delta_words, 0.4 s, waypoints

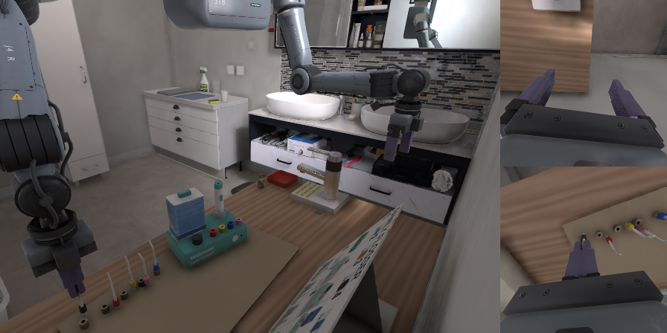R -329 423 386, 0 100 0, 71 0 71, 3. L 451 307 795, 0 100 0, 76 0 65, 94. Base. Camera 1320, 0 41 91, 100 0 0

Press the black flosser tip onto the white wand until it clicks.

R right 2 up 94 away 2 ccw 26 close 2
